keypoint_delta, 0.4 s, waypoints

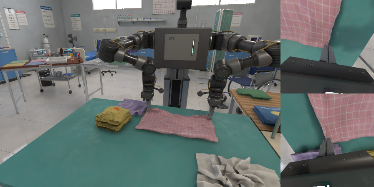R 52 462 885, 2 100 -8, -27 -7 -96, 2. L 408 464 799, -6 100 -6, 27 7 96, 2. Base. Camera 1277, 0 37 93, 100 0 0

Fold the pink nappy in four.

R488462494506497472508495481 L505462486479497481482495490 B500500500
